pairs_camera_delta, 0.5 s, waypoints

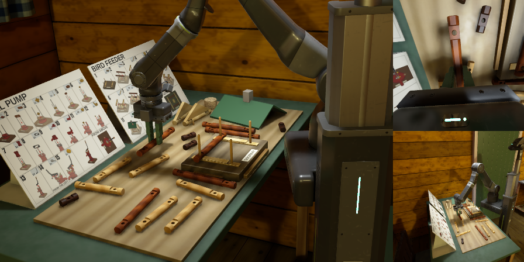R -128 27 1493, 5 92 39, 89 14 -45, 19. Base. Camera 669, -6 -92 -39

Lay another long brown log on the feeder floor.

position x=+163 y=-61 z=-77 rotation rx=+0.0 ry=+0.1 rz=-0.2 grip=-3 | base forward=+0 left=+0 turn_left=+0.0
